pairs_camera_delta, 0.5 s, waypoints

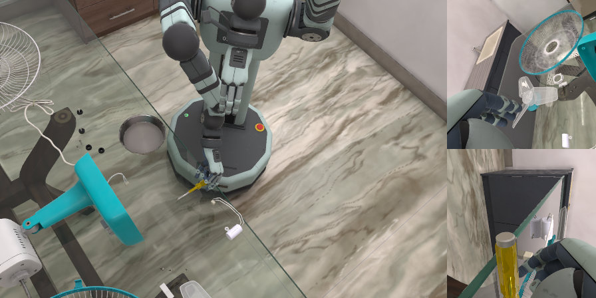R -64 102 1236, -56 72 41, 63 69 -35, 26, tips 13 13 104, 13 66 105, 5 37 63, -9 34 56. L 8 -129 904, -10 50 86, 13 -85 51, 81, tips 13 10 103, 18 -89 104, 3 -89 105, -11 -90 102. Camera 1133, 11 -50 -86

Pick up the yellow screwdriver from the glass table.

R: position x=+0 y=+2 z=+4 grip=+1 thumb thumb_x=+0 thumb_y=+0 thumb_z=+0 index index_x=+0 index_y=+0 index_z=+0 middle middle_x=+0 middle_y=+0 middle_z=+0 ring ring_x=+0 ring_y=+0 ring_z=+0 | L: position x=+0 y=+0 z=+0 rotation rx=-0.1 ry=+0.0 rz=+0.0
